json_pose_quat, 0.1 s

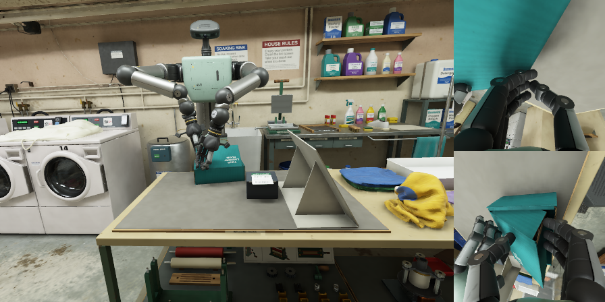R 505 -47 954, 27 24 -93, -96 3 -27, 47, tips 0 -33 145, 23 32 147, 0 32 147, -23 32 147. L 623 -32 922, 0 -38 -93, 92 36 -15, 0, tips 0 9 145, 23 3 143, 0 -6 147, -23 -2 146. Base. Camera 1586 33 1222, -97 4 -24, 6 100 -4
{"right": {"position": [0.505, -0.047, 0.954], "rotation": [0.182, -0.697, 0.693, -0.010], "gripper": 0.047, "thumb": [0.000, -0.033, 0.145], "index": [0.023, 0.032, 0.147], "middle": [0.000, 0.032, 0.147], "ring": [-0.023, 0.032, 0.147]}, "left": {"position": [0.623, -0.032, 0.922], "rotation": [0.106, 0.544, 0.817, -0.160], "gripper": 0.000, "thumb": [0.000, 0.009, 0.145], "index": [0.023, 0.003, 0.143], "middle": [0.000, -0.006, 0.147], "ring": [-0.023, -0.002, 0.146]}, "base": [0.000, 0.000, 0.000]}

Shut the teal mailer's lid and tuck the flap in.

{"right": {"position": [0.494, -0.050, 0.937], "rotation": [0.227, -0.685, 0.689, -0.058], "gripper": 0.035, "thumb": [0.000, -0.030, 0.144], "index": [0.023, 0.029, 0.147], "middle": [0.000, 0.029, 0.147], "ring": [-0.023, 0.030, 0.146]}, "left": {"position": [0.621, -0.033, 0.919], "rotation": [0.105, 0.543, 0.817, -0.161], "thumb": [0.000, 0.006, 0.143], "index": [0.023, -0.002, 0.146], "middle": [0.000, -0.002, 0.146]}, "base": [0.000, 0.000, 0.001]}
